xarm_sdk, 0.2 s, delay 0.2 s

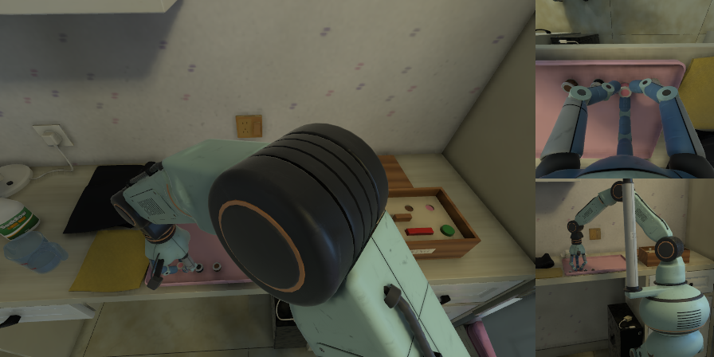R 340 409 30, -1 -1 -100, 51 86 -1, 16, tips 0 -15 146, 14 8 146, -14 9 146. Base. Head -3 46. Camera 57 206 617, 70 -3 -72, -5 -100 0
arm.set_servo_cartesian([340.0, 409.5, 29.9, -179.5, -0.1, 149.6])
arm.set_gripper_position(95)
arm.move_thumb(0.0, -15.3, 146.0)
arm.move_index(14.1, 7.9, 146.0)
arm.move_middle(-14.0, 8.5, 146.1)
base.move(0.0, 0.0, 0.0)
head.move(-2.8, 45.7)

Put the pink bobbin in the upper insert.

arm.set_servo_cartesian([350.7, 347.9, 66.9, -179.6, -0.1, 146.7])
arm.set_gripper_position(7)
arm.move_thumb(0.0, -7.4, 143.3)
arm.move_index(3.9, 2.9, 140.8)
arm.move_middle(-4.0, 2.5, 141.1)
base.move(0.0, 0.1, 0.0)
